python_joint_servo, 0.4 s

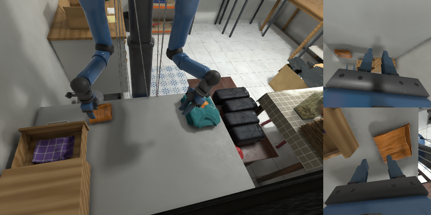R joints 12 -14 115 0 -103 -100, 331 -267 130, -3 1 -100, -100 4 3, 50. L joints 25 -13 121 36 -103 -92, 384 218 210, 27 -51 -82, 95 27 15, 27. Torso joints 806. Base. Camera 854 -11 900, -58 13 -81, 9 99 10
right.servo_j([0.203, -0.253, 2.013, -0.001, -1.795, -1.738])
right.gripper.move(0.050)
left.servo_j([0.441, -0.222, 2.110, 0.630, -1.804, -1.608])
left.gripper.move(0.027)
torso.move(0.806)
base.move(0.000, 0.000, 0.000)

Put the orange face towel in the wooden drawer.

right.servo_j([0.143, -0.318, 1.926, -0.021, -1.680, -1.898])
